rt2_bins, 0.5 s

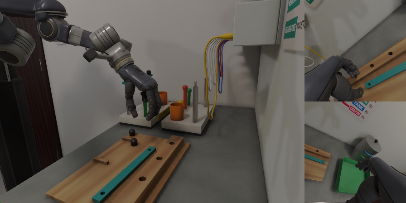R 543 -105 338, 0 0 -100, 100 0 0, 96, tips 15 -12 123, 21 106 124, 4 106 125, -13 107 122, -28 104 102. L 633 212 132, -1 1 -100, -94 -33 0, 32, tips 15 -24 125, 24 -70 125, 6 -70 125, -10 -40 66, -21 -39 59. Base. Camera 1027 -134 312, -69 68 -27, 71 71 -4

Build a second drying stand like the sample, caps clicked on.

0 128 128 128 128 128 128 0 128 128 128 128 128 128 128 128 128 128 128 128 128 128 128 157 47 94 127 127 120 171 128 128 128 128 128 128 128 128 128 128 128 128 128 128 128 128 128 128
